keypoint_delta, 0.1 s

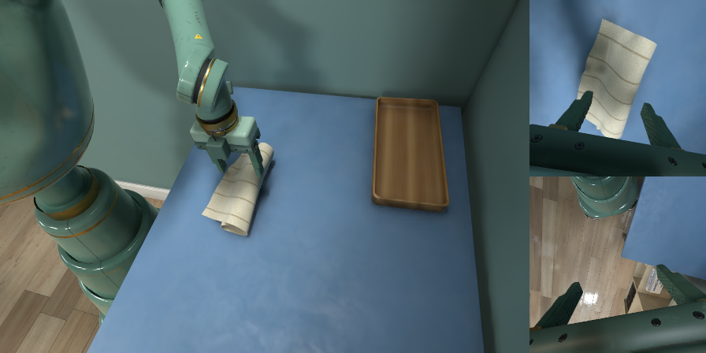R -400 330 69, 0 100 0, 97 0 23, 110. L -105 513 409, 11 99 -3, 95 -11 -29, 72. Base. Camera 593, -9 80 60, 99 11 0

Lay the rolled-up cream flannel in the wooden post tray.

R500500500 L502506500500499500501500501 B500500500
